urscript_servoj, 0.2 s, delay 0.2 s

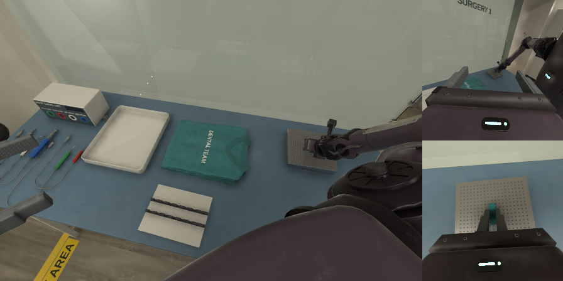R joints 39 91 -102 85 2 -21 -53, 331 -683 911, 42 -46 -78, -70 -71 4, 13. L joints 9 44 17 135 -66 34 -108, 364 87 1369, 8 -99 -7, -99 -9 7, 110. Torso joints 904. Base. Camera 118 -43 1609, 53 -33 -78, -53 -85 0
servoj([0.6764, 1.5880, -1.7739, 1.4774, 0.0291, -0.3716, -0.9270]) # right
rq_move(224) # right
servoj([0.1530, 0.7651, 0.2940, 2.3506, -1.1597, 0.5898, -1.8813]) # left
rq_move(0) # left
set_torso([0.904])
set_base([0.000, 0.000, 0.0000])

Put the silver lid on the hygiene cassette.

servoj([0.6702, 1.5739, -1.7762, 1.4422, 0.0299, -0.3212, -0.9054]) # right
rq_move(237) # right
servoj([0.1534, 0.7650, 0.2934, 2.3512, -1.1594, 0.5890, -1.8808]) # left
